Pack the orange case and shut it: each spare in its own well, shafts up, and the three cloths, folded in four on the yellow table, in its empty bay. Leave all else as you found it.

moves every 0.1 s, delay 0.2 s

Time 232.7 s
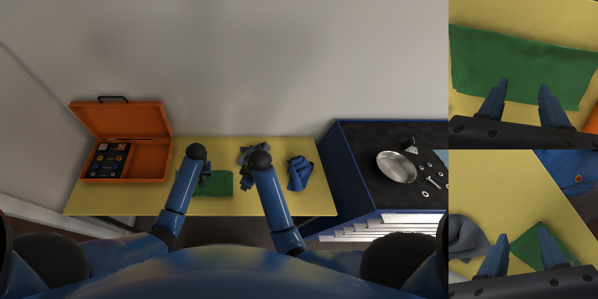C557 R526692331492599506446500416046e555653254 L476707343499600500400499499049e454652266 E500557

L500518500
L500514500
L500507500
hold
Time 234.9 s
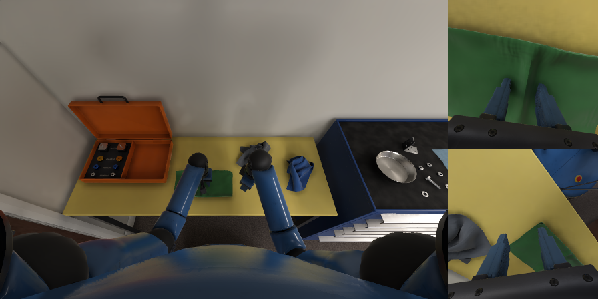C557 R526692331492599506446500416046e555653254 L476722343500600500400500499040e454652267 E500557

hold
L500502500499500500495
hold
hold
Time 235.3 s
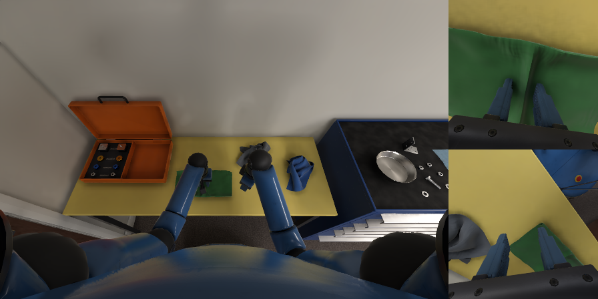C557 R526692331492599506447500416046e555653254 L476722343500600501400500499034e454652266 E500557

L500502499500500500495
hold
hold
L499502499500500500494
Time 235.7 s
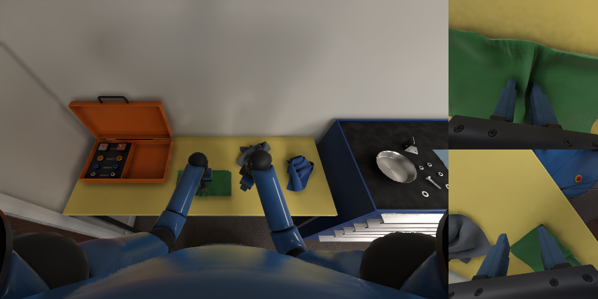C557 R526692331492599506446500416046e555653254 L476722343500600500400500499025e454652267 E500557

hold
L500502500
L500502500500500500495
hold
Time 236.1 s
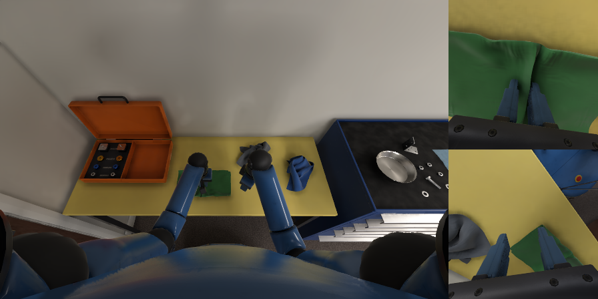C557 R526692331492599506446500416046e555653254 L476722343500600500400500499019e454652267 E500557

L500502499500500500493
L500502499500500500493
L500502499499500500495
hold
